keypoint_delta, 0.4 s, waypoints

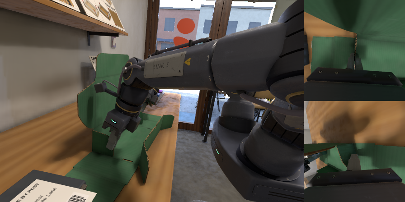R -37 266 670, -36 78 -51, 17 60 78, 0. L -94 260 412, -32 94 10, 30 1 95, 2. Base. Camera 1125, 2 28 96, 100 -9 0

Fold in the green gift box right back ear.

R501489418478523557481517570 L498509500501501496503501505 B500500500
